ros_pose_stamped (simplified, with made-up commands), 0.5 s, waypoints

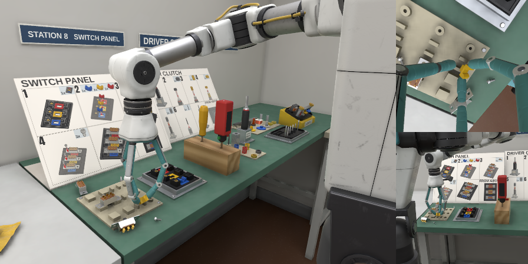R 449 -60 37, 0 0 -100, -99 14 0, 23, tips 0 -17 199, 16 9 199, -16 9 200. Camera 32 340 377, 52 -80 -30, -83 -55 4
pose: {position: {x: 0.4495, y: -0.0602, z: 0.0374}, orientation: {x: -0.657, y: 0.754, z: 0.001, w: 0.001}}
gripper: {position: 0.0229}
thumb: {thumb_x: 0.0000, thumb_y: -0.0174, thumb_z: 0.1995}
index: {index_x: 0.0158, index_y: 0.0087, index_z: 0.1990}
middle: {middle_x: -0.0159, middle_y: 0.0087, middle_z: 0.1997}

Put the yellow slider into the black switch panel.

pose: {position: {x: 0.4638, y: -0.0623, z: 0.0272}, orientation: {x: -0.657, y: 0.754, z: 0.001, w: 0.001}}
gripper: {position: 0.0083}
thumb: {thumb_x: 0.0000, thumb_y: -0.0176, thumb_z: 0.1995}
index: {index_x: 0.0118, index_y: 0.0087, index_z: 0.1990}
middle: {middle_x: -0.0119, middle_y: 0.0087, middle_z: 0.1977}
